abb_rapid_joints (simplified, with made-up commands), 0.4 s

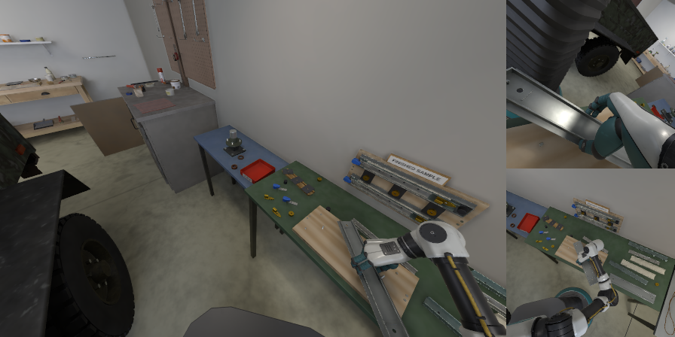R joints 8 42 106 82 -104 -74, 360 -314 88, -1 0 -100, -12 99 0, 49, tips 13 15 125, 25 78 126, 7 81 126, -10 43 56, -22 41 51. Torso joints 445. Base. Camera 75 12 698, 75 16 -64, 20 -98 0
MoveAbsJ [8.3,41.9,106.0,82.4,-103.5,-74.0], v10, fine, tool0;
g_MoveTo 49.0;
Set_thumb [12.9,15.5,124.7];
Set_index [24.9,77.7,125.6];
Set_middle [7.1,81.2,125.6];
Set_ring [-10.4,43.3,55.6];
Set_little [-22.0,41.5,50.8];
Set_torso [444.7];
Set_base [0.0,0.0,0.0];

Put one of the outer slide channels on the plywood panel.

MoveAbsJ [9.0,40.6,106.6,82.1,-106.2,-75.4], v20, fine, tool0;
g_MoveTo 34.1;
Set_thumb [19.6,59.4,108.6];
Set_index [21.8,54.4,119.7];
Set_middle [5.9,58.0,117.7];
Set_ring [-10.2,42.7,55.7];
Set_little [-21.6,41.4,50.7];
Set_base [0.1,0.0,0.0];
